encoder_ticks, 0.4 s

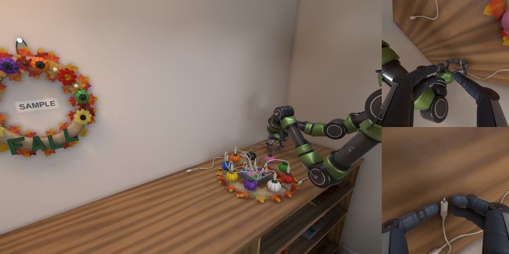R joints -11 46 48 -22 -105 -64, 709 -102 4, 9 26 -96, 30 91 27, 22, tips 0 -20 128, 12 19 131, -12 19 131. L joints -12 21 114 3 -101 -99, 594 10 176, 17 -73 -67, 62 61 -50, 30, tips 0 24 145, 12 -23 147, -12 -23 147. Torso joints 562. Base. Camera -89 1071 630, 81 -50 -31, -53 -85 -3
1920,2571,2599,1800,849,1314,22,0,-20,128,12,19,131,-12,19,131,1911,2287,3341,2082,899,926,30,0,24,145,12,-23,147,-12,-23,147,562,0,0,2048

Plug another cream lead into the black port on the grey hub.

1922,2569,2670,1793,785,1287,30,0,-29,133,12,20,131,-12,19,131,1911,2287,3343,2082,897,926,30,0,25,145,12,-23,147,-12,-22,147,562,0,0,2048
